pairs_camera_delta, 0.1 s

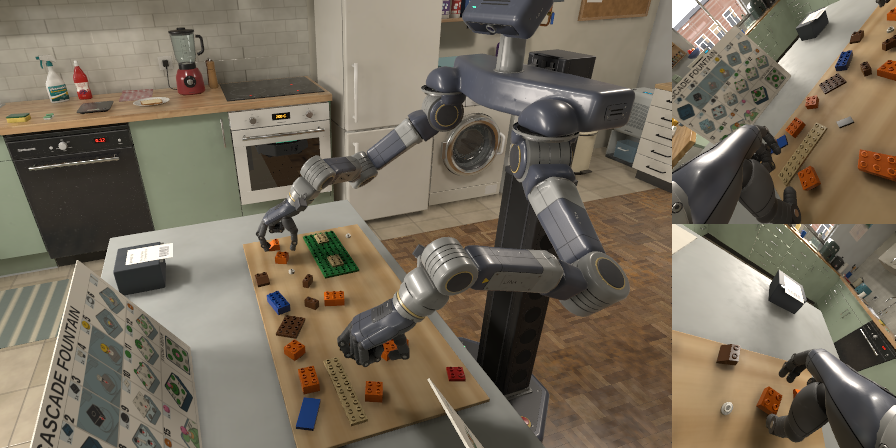R -152 59 1253, 3 88 48, -99 -3 12, 54, tips 15 12 124, 24 82 125, 6 82 125, -10 40 66, -21 39 60. L 67 240 816, 4 88 47, 100 -2 -6, 32, tips 16 -14 108, 16 -79 109, 6 -44 74, -10 -40 66, -21 -39 60. Base. Camera 699, -3 -88 -47

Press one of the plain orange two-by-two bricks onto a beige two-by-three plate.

R: position x=-1 y=+0 z=+1 rotation rx=+0.0 ry=+0.0 rz=+0.0 grip=+1 thumb thumb_x=+0 thumb_y=+0 thumb_z=+0 index index_x=+0 index_y=+0 index_z=+0 middle middle_x=+0 middle_y=+0 middle_z=+0 ring ring_x=+0 ring_y=+1 ring_z=+0 little little_x=+0 little_y=+0 little_z=+0 | L: position x=+0 y=+0 z=+1 grip=+1 thumb thumb_x=+0 thumb_y=+0 thumb_z=+0 index index_x=+0 index_y=+0 index_z=+0 middle middle_x=+0 middle_y=+0 middle_z=+0 ring ring_x=+0 ring_y=+0 ring_z=+0 little little_x=+0 little_y=+0 little_z=+0 | base forward=+0 left=+0 turn_left=+0.0
